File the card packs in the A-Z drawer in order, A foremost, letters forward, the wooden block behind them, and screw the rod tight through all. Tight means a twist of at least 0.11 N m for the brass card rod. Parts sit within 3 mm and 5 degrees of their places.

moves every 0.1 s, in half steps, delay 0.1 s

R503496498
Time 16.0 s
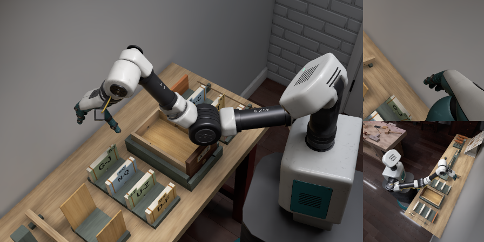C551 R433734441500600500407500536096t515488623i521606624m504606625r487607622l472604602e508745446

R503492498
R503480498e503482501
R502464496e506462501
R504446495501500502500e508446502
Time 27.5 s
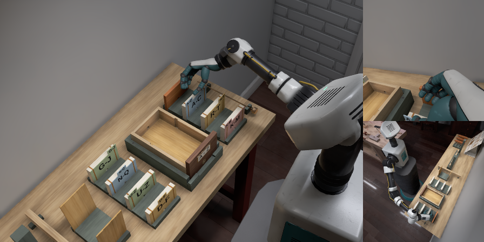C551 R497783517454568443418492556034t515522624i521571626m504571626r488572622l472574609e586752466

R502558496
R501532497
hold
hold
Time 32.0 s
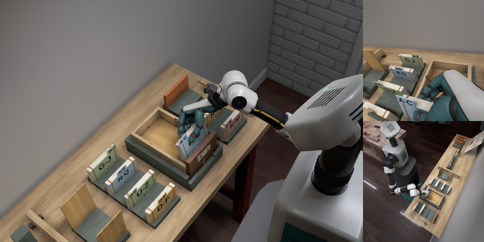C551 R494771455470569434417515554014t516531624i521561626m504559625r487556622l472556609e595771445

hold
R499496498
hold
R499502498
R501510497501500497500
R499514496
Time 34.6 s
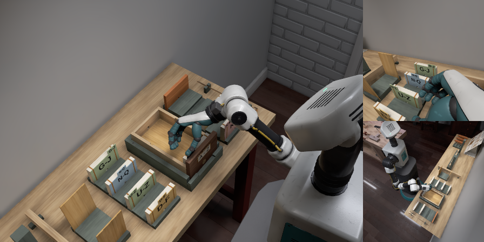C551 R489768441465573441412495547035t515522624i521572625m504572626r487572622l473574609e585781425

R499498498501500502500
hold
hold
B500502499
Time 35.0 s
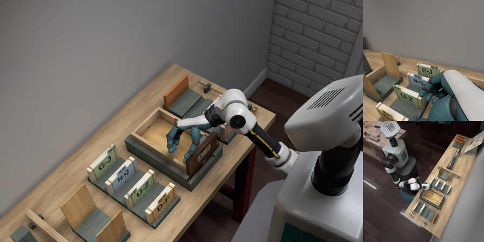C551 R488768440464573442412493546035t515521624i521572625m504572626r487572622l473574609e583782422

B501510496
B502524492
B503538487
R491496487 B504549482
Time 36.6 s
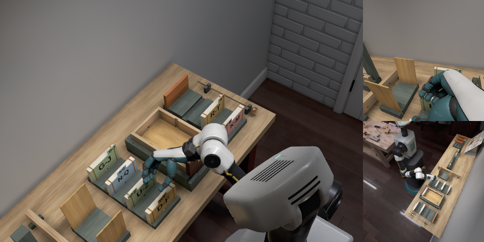C551 R470768413457573446417493556035t515521624i521572625m504572626r487572622l473574609e562782384

R492524491t500502500m500499500r500499499l500499500
R494552492t500501500i500499500
R495576493
R497578495502500499500
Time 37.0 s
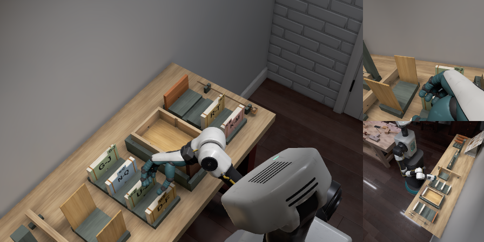C551 R468773412458573446417493556034t515523624i521571625m504571626r487571621l472574609e562783381

R497576495
R497570495
R498562497
R499552498
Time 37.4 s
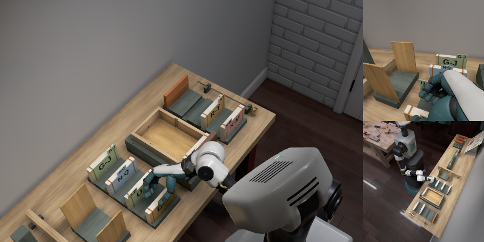C551 R468790411458573447417493555033t515523624i521571625m504571625r487571621l472573609e565784372

R500530500
hold
R499500498
hold
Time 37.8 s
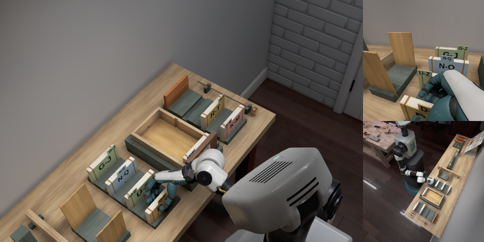C551 R468795411458573447417493556033t515523624i521571625m504571625r487571621l472573609e566784371

hold
hold
hold
R501496502
hold
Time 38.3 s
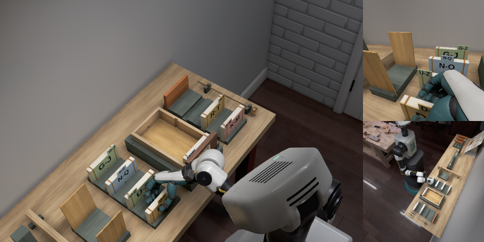C551 R468795411458574447417493556033t515523624i521571625m504571625r487571621l472573609e566785371

hold
hold
Rt500505500i500496500m500495500r500496500l500495500
hold
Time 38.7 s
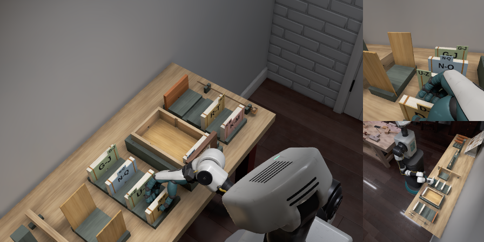C551 R468795412458574447417493556033t515523624i521570625m504571626r487571621l472573609e566784372

Ri500496500m500494500r500496500l500495500
Rt500504500i500496500m500494500r500496500l500495500
Rt500504500i500496500m500494500r500496500l500495500
Rt500504500i500495500m500494500r500496500l500495500
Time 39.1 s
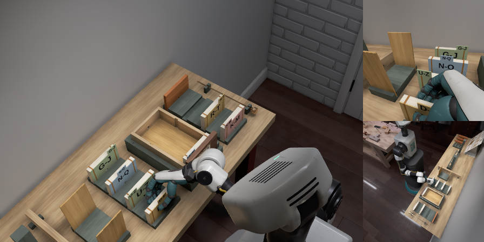C551 R468795412458574447417493556021t515528624i521565625m504563626r487565621l472566609e566784372

Rt500501500i500495500m500494500r500496500l500495500
Rt500499500i500497500m500500499r500496500l500495500
Rt501512497i500496499m500497498r500493500l500496500
Rt502524492i499492497m500496497
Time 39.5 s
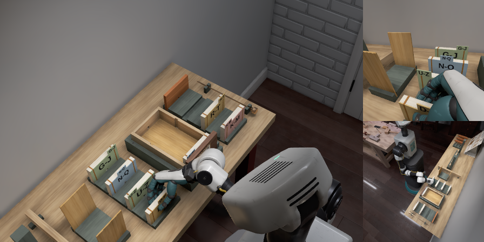C551 R468795412458574447417493556018t515527625i521561626m504560626r487560621l472559609e566784372

R499496498t503530488i499488495m500492497
R499484498t502528489i499486495r501496499
R497468499499500498500i500485494m501490496r501495498l500499500
R495442503498500497500r501494498
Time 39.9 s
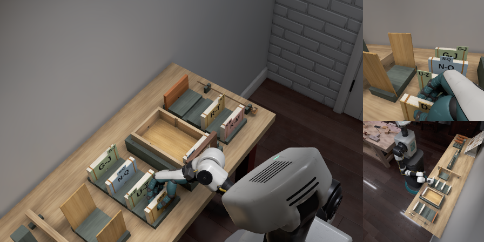C551 R468794412458574447417493556014t516532624i520562625m503560626r487558622l472558609e566784372

R493418507497500495500
R492400513496500491500m500491496
R490394517495500489500
R483406531495500489500
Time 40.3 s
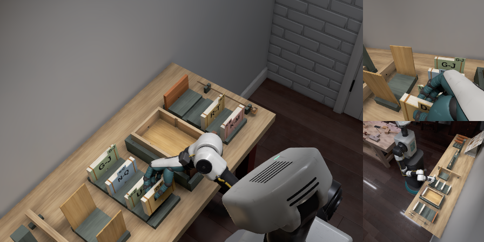C551 R467778414461574445417498556014t516531624i521561625m504559625r488557622l472557609e561783379

R478428549495500489500
R479464575495498489500
R489492590496498491500
R518506597496498491500
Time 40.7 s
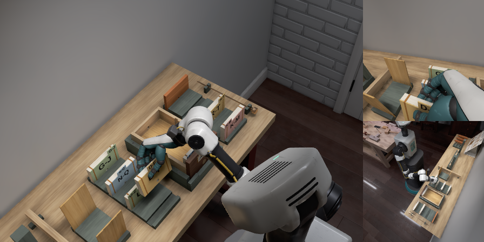C551 R464767425467575442417506555014t516531624i521561625m503559625r488557622l472557609e552778396

R547506589495500493500
R567504583495500493500
R573504578498498494500
R573502578498498494500
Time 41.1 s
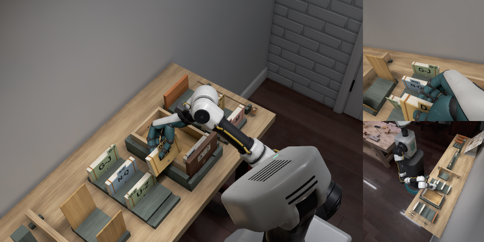C551 R473769443472574439417512554014t516531624i521561625m503559625r488557622l472557609e563768413

R569504572498500494500
R560504558t500527490m501492497r500495498
R548506542
R529502521
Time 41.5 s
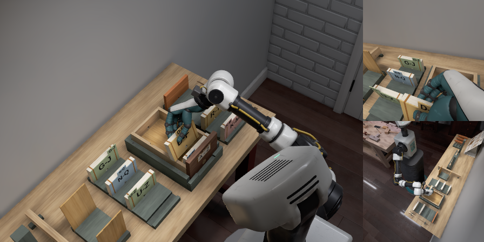C551 R486770457474574438417516553014t516531624i521561625m504559626r487557622l472557609e577756423

R512498506
hold
hold
hold
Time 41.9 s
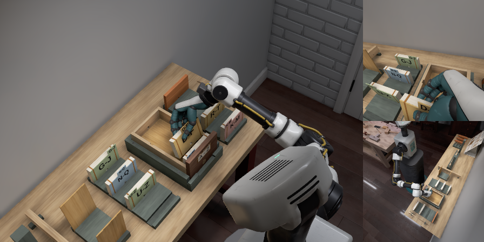C551 R489771459474574438417516554014t516531624i521561625m504559626r487557622l472557609e581753424

hold
R501498497
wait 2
R499496496t499527489i499486495r501494497
hold
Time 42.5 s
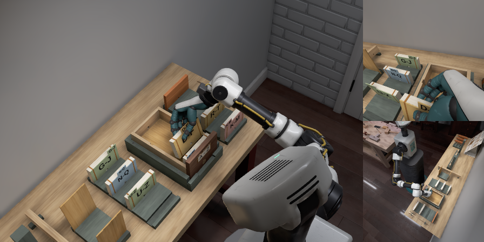C551 R489771459474574438417516554014t516531624i521561625m504559626r487557622l472557609e581753424

hold
R502504496502496496500
R504510492505492494500
R500510490
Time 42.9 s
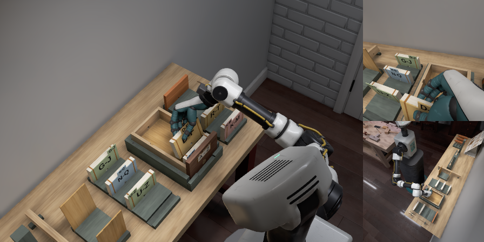C551 R489772458475575438417516553014t516531624i521561625m504559626r487556621l472557609e581754424

R496506491
R498508494499500503500
R503516498498502504500
R509530499495502503500
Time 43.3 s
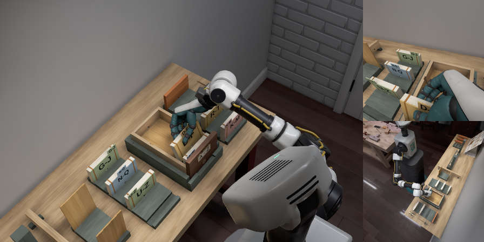C551 R489774457478576439415516551014t516531624i521561625m504559626r487556621l472557609e580755423

R509540499495502503500
R508540497
R505534497498500501500
R502522496
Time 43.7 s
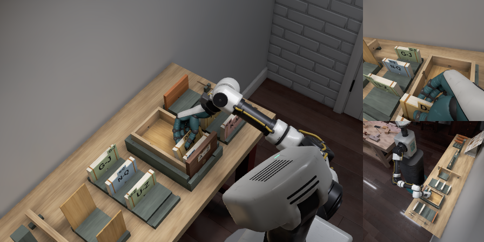C551 R491782457475574437416516551014t516531624i521561625m504559626r487556621l472557609e582757421

R501514497
hold
hold
hold
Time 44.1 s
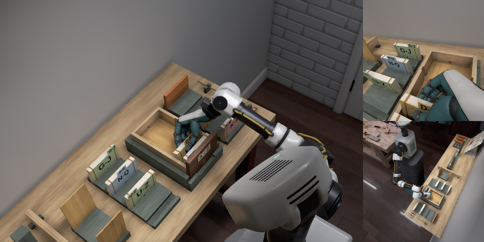C551 R491785457475573437416516551014t516531624i521561625m504559626r487556621l472557609e581758420

R502498496t498514496i500493498m500496499r501497499
Rt501500500i500499500m500499500r500499500
Rt500498500i500502500m500502500r500502500l500502500
R501496497t500497500i500504500m500504500r500504500l500505500
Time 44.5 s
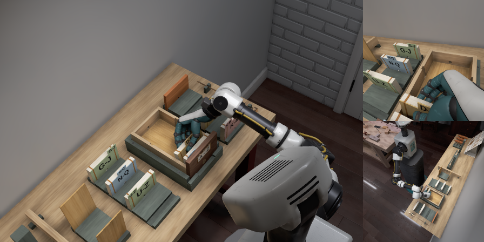C551 R491785457475573437416516551017t516529625i521562625m504559626r487557622l472557609e582758420

R499484498t499496500i500506500m500508500r500507499l500510500
R498474497i500506500m500507499r500509500l499510500
R501470494t499496500i500502500m500503499l500507500
R506474491t499499500i500499500l501503500
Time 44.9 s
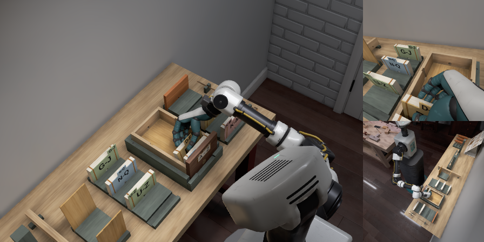C551 R491783457475573437416516551027t516526625i521569625m504567625r487566621l471568609e582757421

R510478490t499501500
R509474489
R504452492502500503500t500501500
R491432494503502505500
